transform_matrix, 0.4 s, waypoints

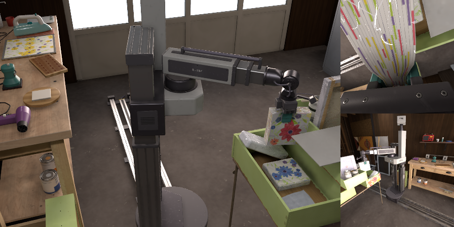R 496 -184 344, 4 1 -100, 0 -100 -1, 27. Base. Camera -21 -1465 1241, 1 83 -56, 100 -3 -1
matrix: 0.999 0.002 0.038 0.496 0.002 -1.000 0.006 -0.184 0.038 -0.006 -0.999 0.344; gripper: 0.027
base: 0.000 0.000 0.000

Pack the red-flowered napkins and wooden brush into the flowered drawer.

matrix: 0.999 0.002 0.038 0.497 0.002 -1.000 0.006 -0.184 0.038 -0.006 -0.999 0.247; gripper: 0.026
